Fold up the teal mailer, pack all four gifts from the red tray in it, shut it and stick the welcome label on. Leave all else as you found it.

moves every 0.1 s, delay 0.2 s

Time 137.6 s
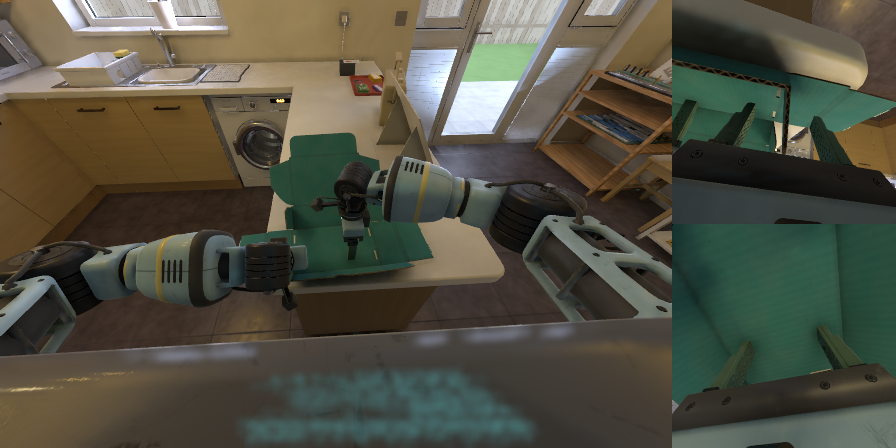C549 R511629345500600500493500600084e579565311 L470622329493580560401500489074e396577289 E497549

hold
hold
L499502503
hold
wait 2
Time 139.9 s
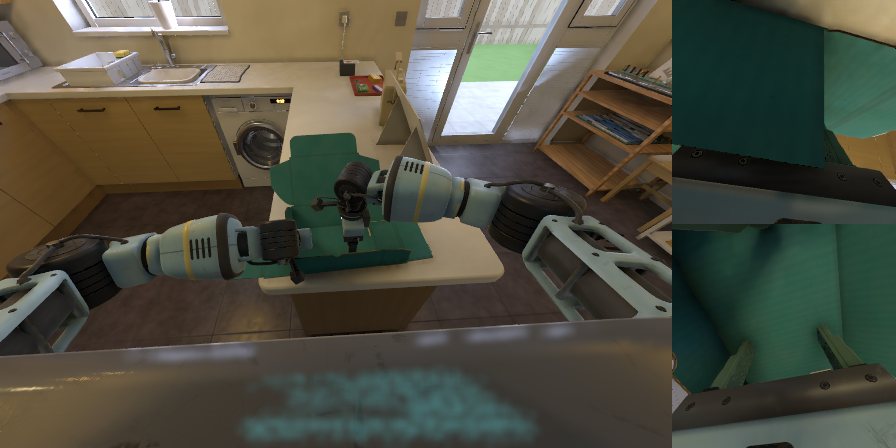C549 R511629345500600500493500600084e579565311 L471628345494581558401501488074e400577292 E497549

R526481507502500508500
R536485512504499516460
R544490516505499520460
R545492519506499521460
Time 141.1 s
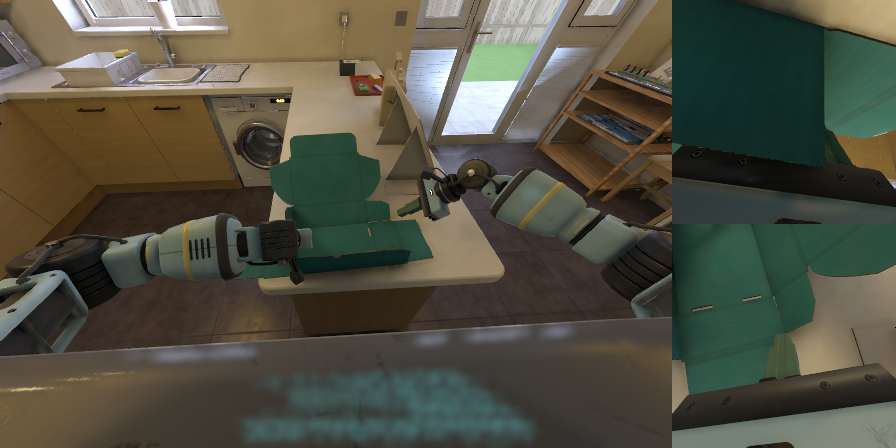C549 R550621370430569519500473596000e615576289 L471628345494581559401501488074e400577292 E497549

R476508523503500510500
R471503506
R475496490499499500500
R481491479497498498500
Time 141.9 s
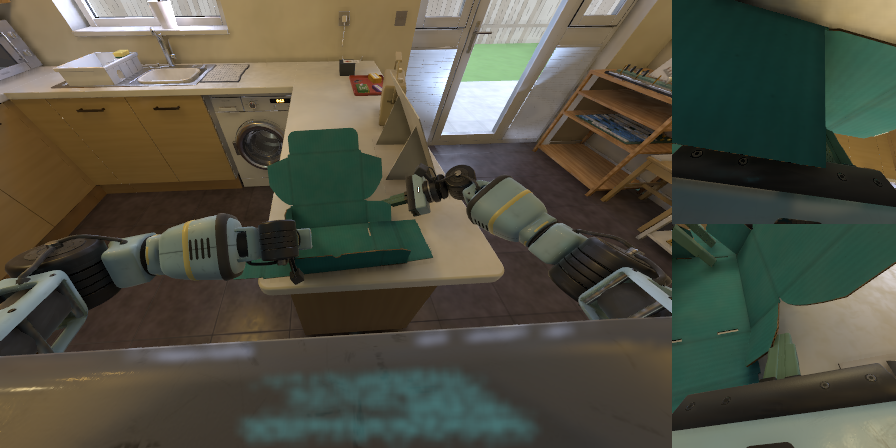C549 R537619373419555519503472596000e609579292 L471628345494581559401501488074e400577292 E497549

R474487483498498499500
R473494485502501500500
R472502489505502501500
R472509495506503502500
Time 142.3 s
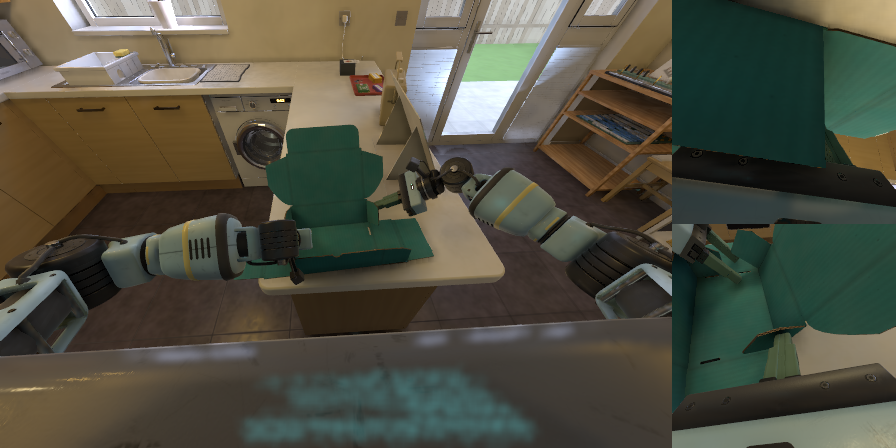C549 R527613365420559514500477597000e611577292 L471628345494581558401501488074e400577292 E497549

R472514502505503502500e489507504
R473517507504502501500
R481515510503501500500
R489513508
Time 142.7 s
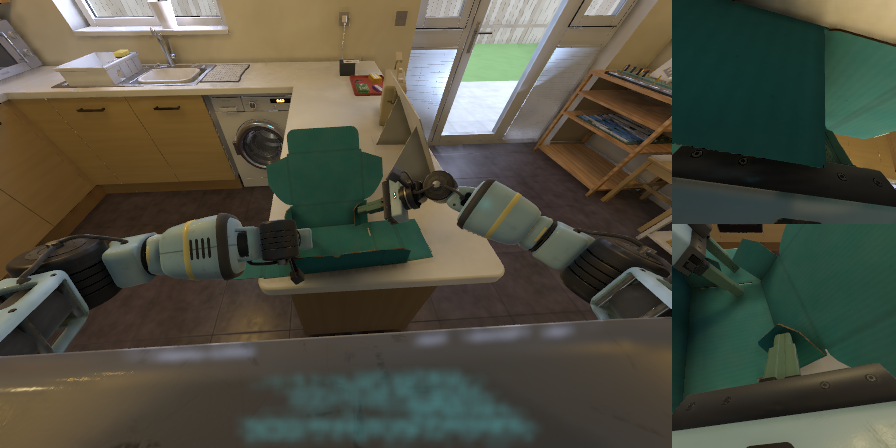C549 R515616364420556521504469595000e607580293 L471628345494581558401501488074e400577292 E497549

R506499501499499500500
R522485492497499499500
R534481494494498499500
R538486502493496499500
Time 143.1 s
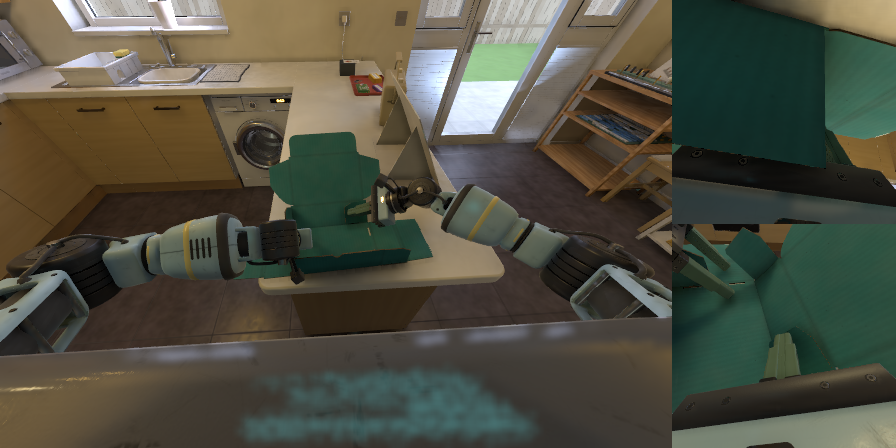C549 R514618365420556521504469595000e608579293 L471628345494581558401501488074e401577292 E497549

R537498512494497500500
R535507519498498500500
R525506512505491495500
R514495502512481489500
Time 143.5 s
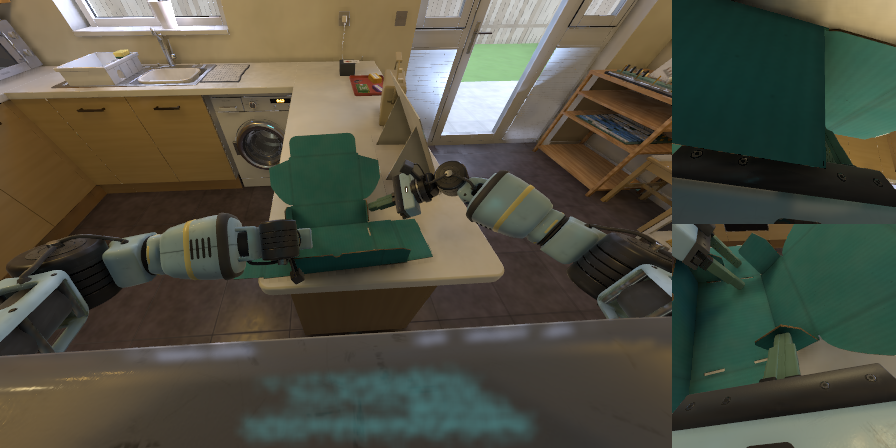C549 R530614367420558514500476597000e611577292 L471628345494581558401501488074e400577292 E497549

R508487497516475485500
R508487495517475484500
R508488496517475484500
R508488496516474484510
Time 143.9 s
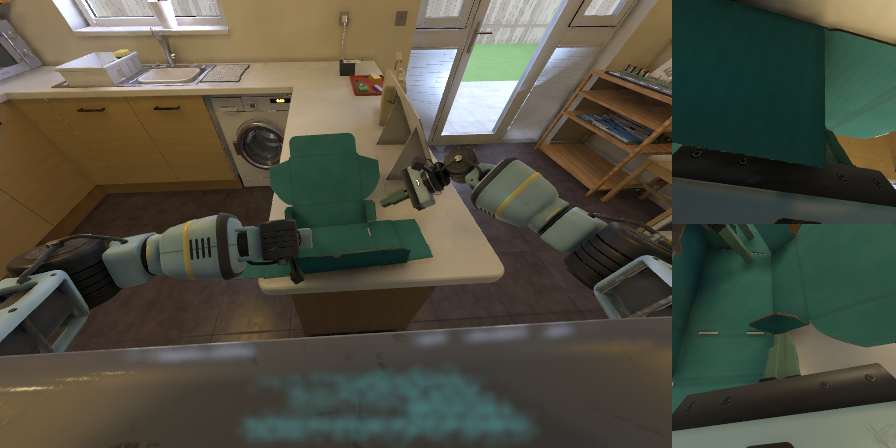C549 R536611367427569504469462587000e609571296 L471628345494581558401501488074e400577292 E497549

R503489497514474484508
R499490499513473484518
R493493500508472483500
R489495501503472481526
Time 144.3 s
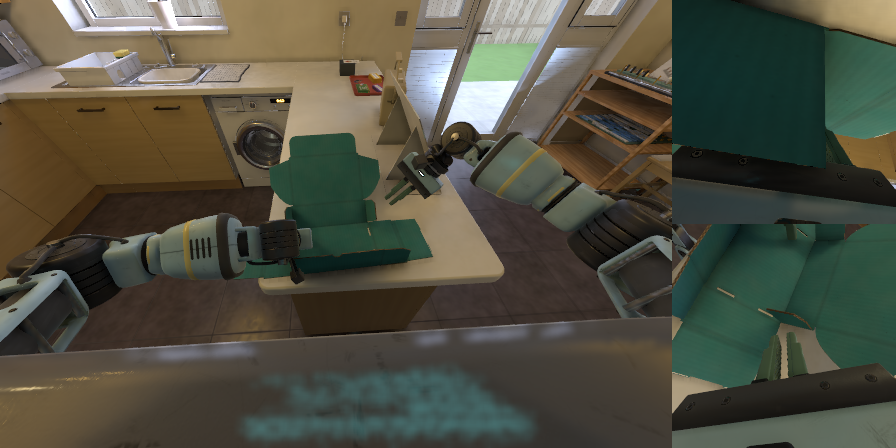C549 R538606365446584497431457558006e605563301 L471628346494581558401501488074e400577292 E497549

R485496502501472480500
R483496504501472480519
R482496504500472480500
R482496505500473481500
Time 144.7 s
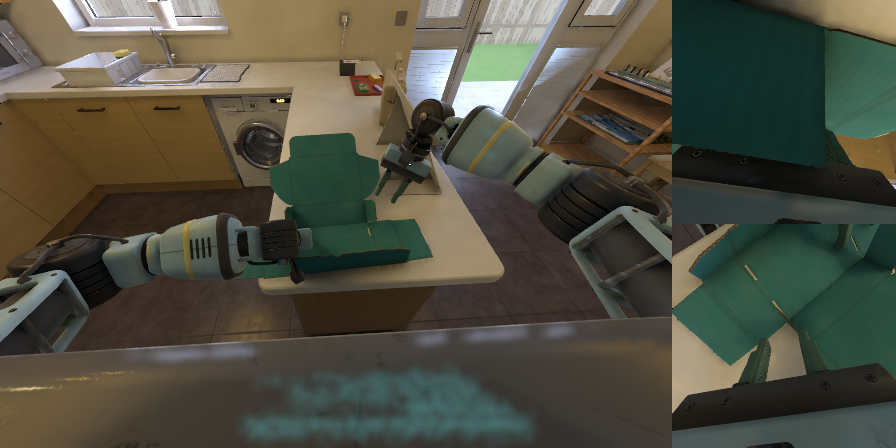C549 R533603365474595485405478520045e587555311 L471628345494581558401501488074e400577292 E497549

R487497504500481487500
hold
R501501501500499499500
hold
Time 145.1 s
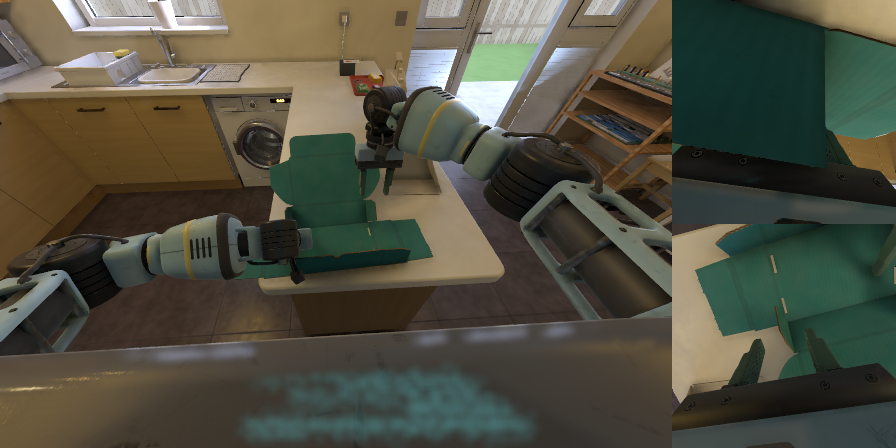C549 R527601366502598480401500488054e570550314 L471628345494581558401501488074e401577292 E497549

hold
hold
R500502502
R500502503
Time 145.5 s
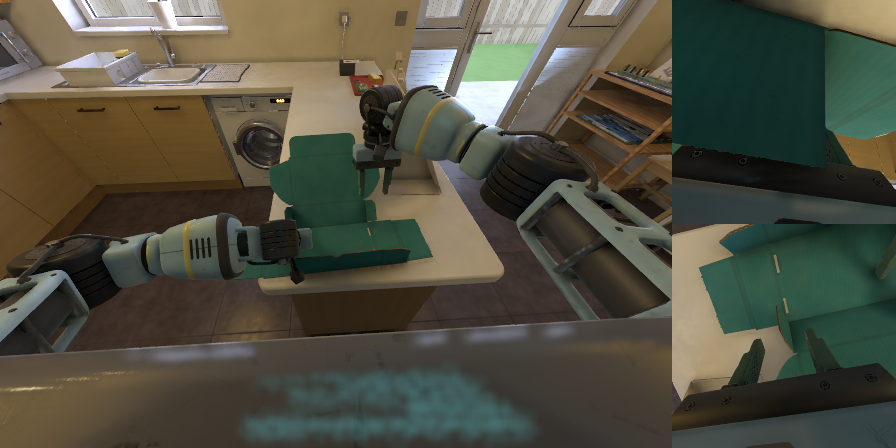C549 R527601366502598481401500488054e570550314 L471628345494581558401501488074e400577292 E497549

R499502502
hold
hold
hold
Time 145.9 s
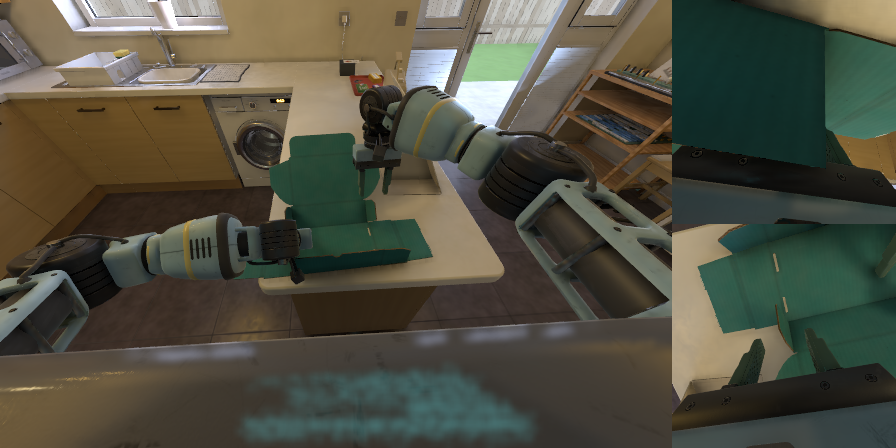C549 R527601367502598481401500488054e569550314 L471628345494581558401501488074e400577292 E497549

R501515498500500500497
R501529494
R501536492500499500500
R500532494500499500497
